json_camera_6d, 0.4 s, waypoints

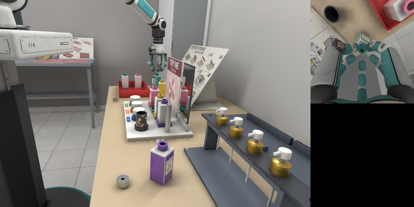R 12 -212 1151, -3 94 33, -17 -33 93, 34, tips 0 -25 147, 24 -8 147, 15 20 147, -15 20 147, -24 -8 147. Base. Camera 299, 3 -94 -33
{"arm": {"position": [0.012, -0.212, 1.151], "rotation": [-0.986, 0.027, -0.166, -0.166, -0.332, 0.928], "gripper": 0.034, "thumb": [0.000, -0.025, 0.147], "index": [0.024, -0.008, 0.147], "middle": [0.015, 0.020, 0.147], "ring": [-0.015, 0.020, 0.147], "little": [-0.024, -0.008, 0.147]}, "base": [0.000, 0.000, 0.000]}

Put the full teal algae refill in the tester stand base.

{"arm": {"position": [0.012, -0.190, 1.158], "rotation": [-0.984, 0.029, -0.175, -0.175, -0.331, 0.927], "gripper": 0.034, "thumb": [0.000, -0.025, 0.147], "index": [0.023, -0.008, 0.147], "middle": [0.015, 0.020, 0.146], "ring": [-0.016, 0.021, 0.147], "little": [-0.024, -0.008, 0.147]}, "base": [0.000, 0.000, 0.000]}
